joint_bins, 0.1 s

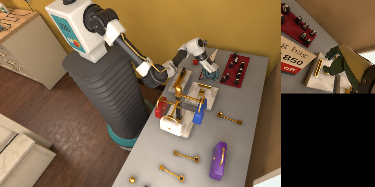R joints -12 49 95 11 -92 89, 287 -594 109, -19 -2 -98, 6 -100 1, 27, tips 15 26 125, 24 68 126, 6 68 126, -10 40 66, -22 39 60. Torso joints 457. Base. Camera -400 -808 930, 37 49 -79, 61 -77 -19

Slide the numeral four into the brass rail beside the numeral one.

143 127 105 131 141 116 74 128 128 128 128 128 128 128 128 128 128 128 128 128 128 128 128 128 128 128
